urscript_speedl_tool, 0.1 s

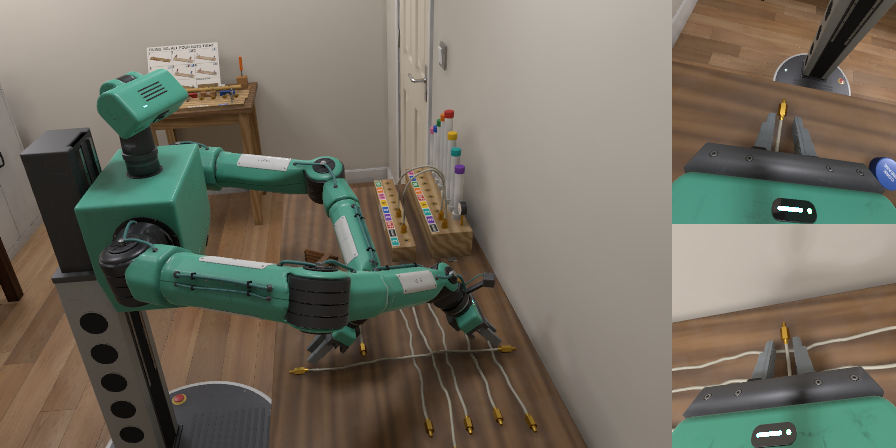R 301 867 996, 64 76 5, 7 1 -100, 26. L -104 866 961, -65 76 -4, -7 0 100, 26. Base. Camera 921, -3 49 87, 100 6 0

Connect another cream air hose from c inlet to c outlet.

speedl(in_tool([-0.010, 0.004, 0.011, 0.02, 0.00, -0.02]), a=5) # right
rq_move(194) # right
speedl(in_tool([-0.008, -0.001, 0.009, 0.03, 0.00, -0.03]), a=5) # left
rq_move(196) # left
set_base([0.000, 0.000, 0.00])
